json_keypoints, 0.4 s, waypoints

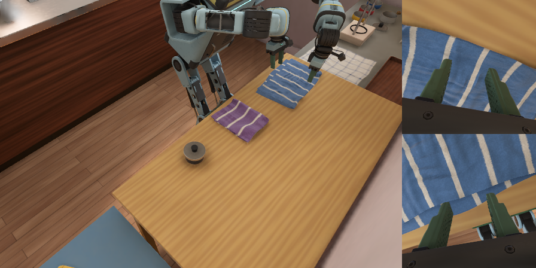R 370 64 935, 23 -2 -97, -14 -99 -2, 46. L 547 100 932, 0 2 -100, 15 -99 -3, 46. Base. Camera 835 -1016 1745, -42 47 -78, 74 68 1
{"right": {"points": [341.8, 66.7, 1051.4, 374.8, 97.1, 935.3, 365.2, 31.8, 934.2]}, "left": {"points": [547.3, 97.1, 1052.0, 551.7, 67.6, 931.2, 542.0, 132.6, 932.9]}, "base": [0.0, 0.0, 0.000]}

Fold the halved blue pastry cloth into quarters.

{"right": {"points": [319.2, 80.2, 1051.9, 349.5, 112.6, 935.6, 349.9, 46.5, 936.0]}, "left": {"points": [547.7, 82.4, 1052.4, 547.6, 52.5, 931.6, 547.8, 118.3, 933.2]}, "base": [0.0, 0.4, 0.000]}
